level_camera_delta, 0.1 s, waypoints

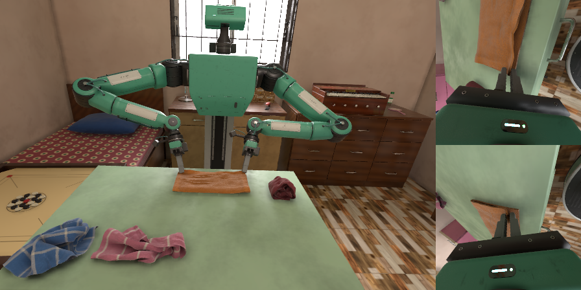R -135 517 892, 26 82 -51, -1 53 85, 8. L 138 512 906, -21 77 -60, 0 62 79, 10. Base. Camera 1320, 2 40 92, 100 -4 0

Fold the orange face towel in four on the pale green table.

R500498496501501500510 L500498498501500500508 B500499500
